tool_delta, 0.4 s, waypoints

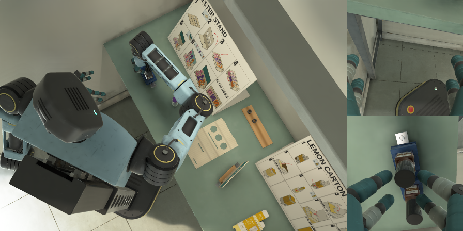R -108 1276 535, 0 100 4, -95 2 -30, 30, tips 19 -23 131, 19 23 131, -19 23 131, -19 -23 131. L -341 1376 479, 72 64 26, 49 -21 -85, 112, tips 19 66 131, 19 -66 131, -19 -66 131, -19 66 131. Base. Camera 2177, 0 97 24, 100 0 0

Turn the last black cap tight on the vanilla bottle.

R508517499496498377499t500500500i500500500m500500500r500500500 L500500500 B500500500
